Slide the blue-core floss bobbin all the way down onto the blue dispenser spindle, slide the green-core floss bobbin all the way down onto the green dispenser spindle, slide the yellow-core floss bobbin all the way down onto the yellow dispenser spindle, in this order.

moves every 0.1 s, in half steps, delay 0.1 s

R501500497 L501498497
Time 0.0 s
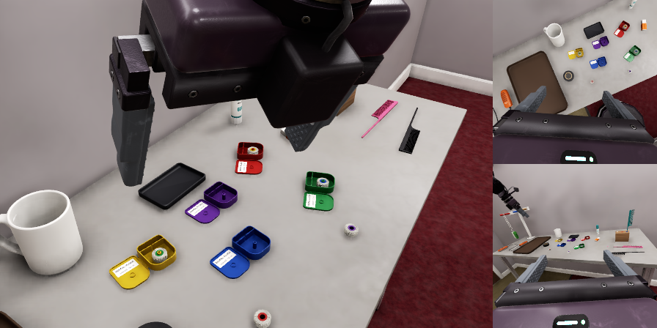C536 R652560369403512520521512597110e773501329 L497541308473591533588510547110e547440338

R501504497 L501504497
R502516499e500520500 L501516497e501518502
R502528499e500532500 L501528497e503532503
R501530497e501534502 L502530499e503534503
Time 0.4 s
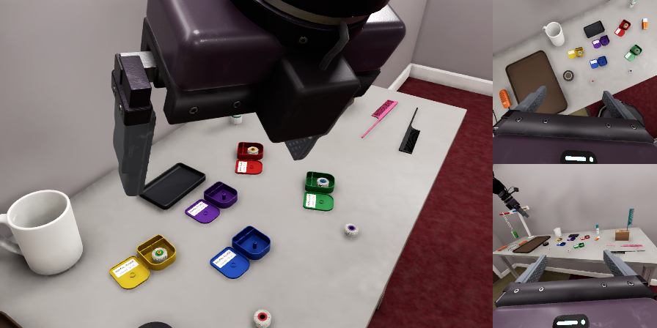C536 R652563369403513520521512597110e773502329 L497544307473591532588510547110e547441338

R501520497e501522502 L502518499e503522501
hold
hold
hold
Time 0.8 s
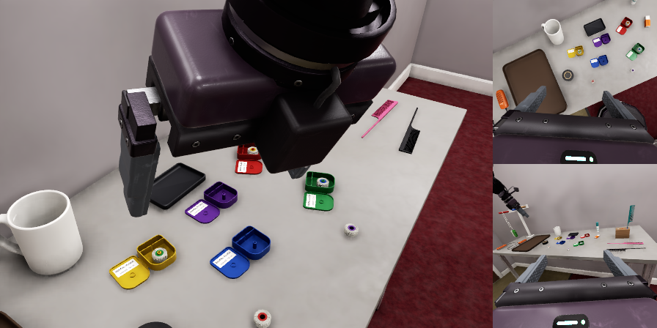C536 R652566368403512520521512597110e773507329 L497547308473591532588510547110e547446338

hold
L501500497
L506504504500500500460e504494501
L510510518503498501460e509486501
L519518538505498502460
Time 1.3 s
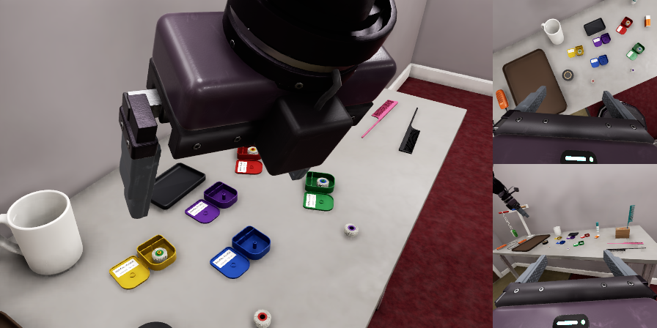C536 R652566368403513520521512597110e773507329 L497548308473591532588510547110e547446338

L529530560507498502500
L534540575507496502500
L537546582507494502460
L539550584510496503460
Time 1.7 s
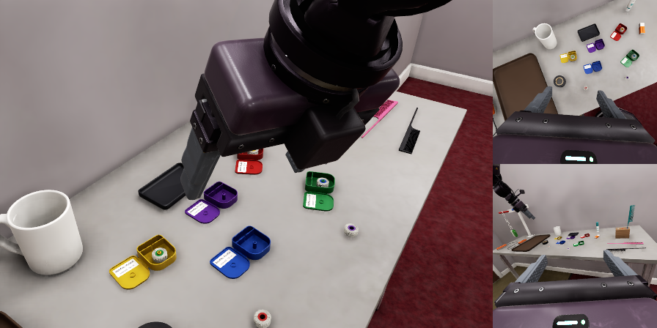C536 R652566368403513520521512597110e773507329 L503556323471588536586508550073e554446345

L541550581510496503460
L539550582510494503473
L537550582510496503500e540512531
L538548584508496504500e536512524
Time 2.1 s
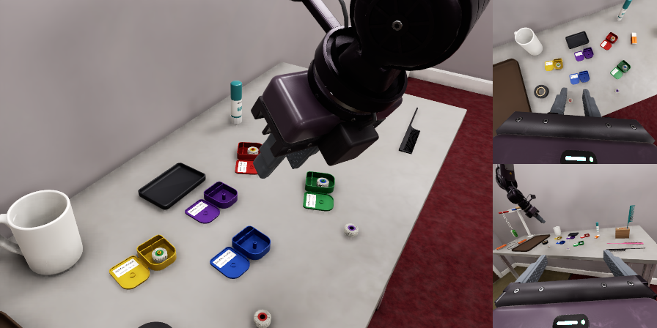C536 R652566368403512520521512597110e773507329 L511567342467585541584507553024e562449351

L538548584508496504500e547522532
L538548584510494503500e571544545
L539550582509494501500e586558548
L539550582509496501500e590562541
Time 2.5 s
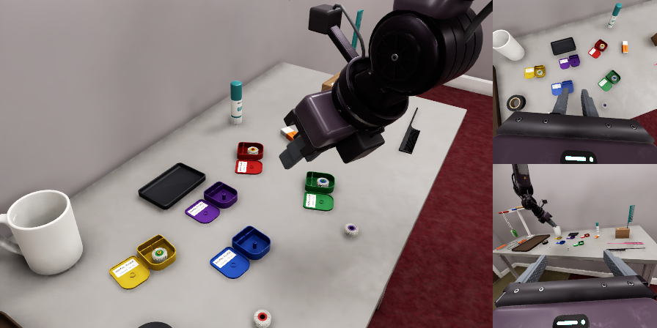C536 R652566368403512520521512597110e773507329 L519579361464581545582505557024e576458360

L537550582510496503500e605572534
L537552582508494504500e616580524
L538552584510494503500e601578510
Re501502502 L537554582510494503500e576572499
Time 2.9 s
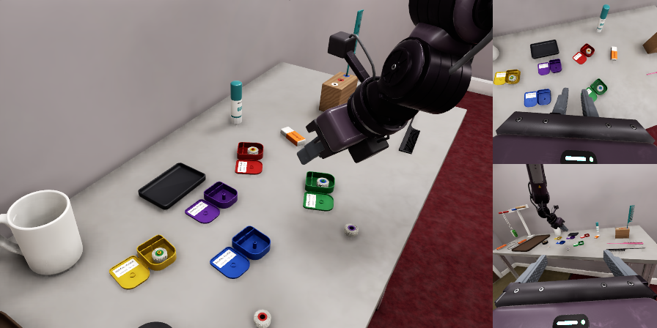C536 R652566369403512520521512597110e774507329 L527590380461578549580503559024e598474365

R499498498 L536556579510494503500e555564494
L527556567508496504500e531558491
L516556547505496502500e514556491
L507546527e503552490
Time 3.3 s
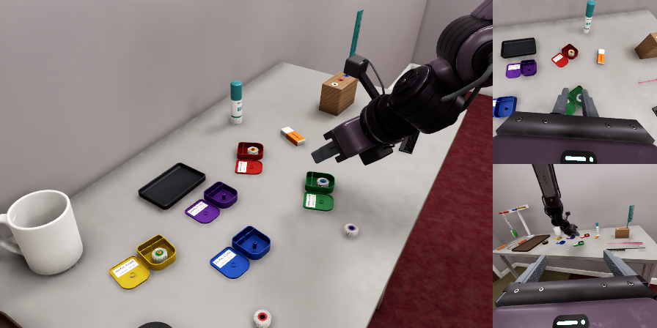C536 R652566369403512520521512597110e774507329 L535602395458574552579501562024e606485364

L501532510e496536493
L498518501e492522496
L497512497
hold
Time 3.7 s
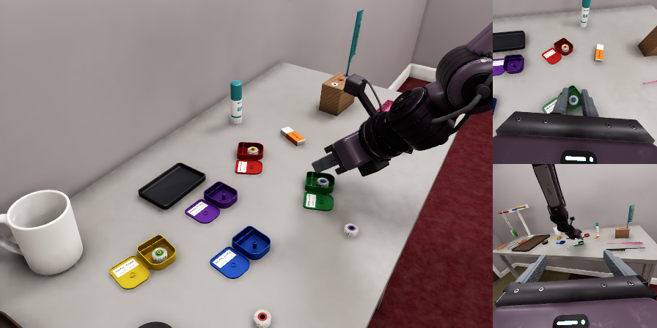C536 R652566369403512520521512597110e773507329 L536610399457573553578500563024e606492363

hold
hold
L499500498
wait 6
L497498497
hold
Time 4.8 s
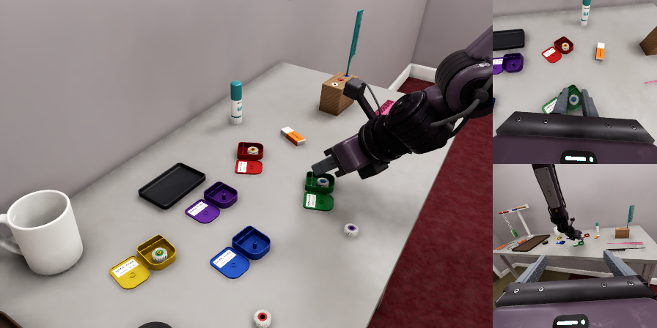C536 R652566369403512520521512597110e773507329 L536611399457573553578501563024e606493363

L499498496
hold
hold
L499504498
L499510498
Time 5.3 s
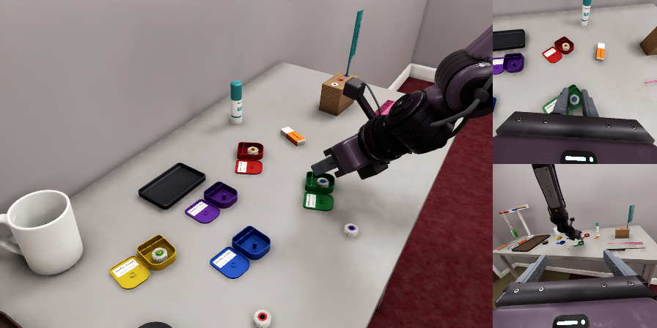C536 R652566369403512520521512597110e773507329 L536610399457573553578501563024e606493363

L499518498
L501522497
L501520497
L499512498
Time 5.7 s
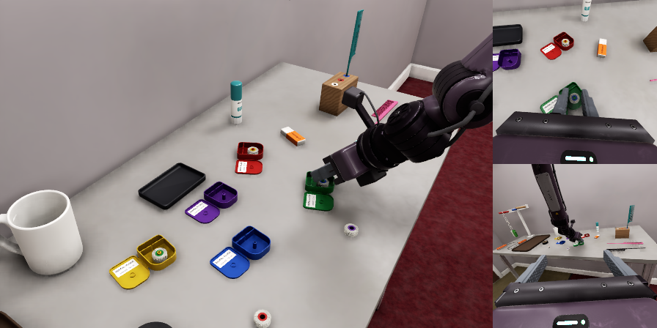C536 R652566369403512520521512597110e773507329 L536615399457573553578501563024e604497362

L499508496
L499504498
L499502498
hold
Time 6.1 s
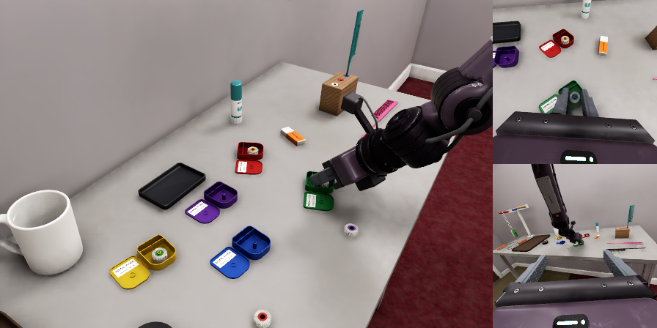C536 R652566369403512520521512597110e773507329 L536616399457573553578500563024e604498362

L499500496
L499500496502500499495
hold
L499500498500500500500
hold
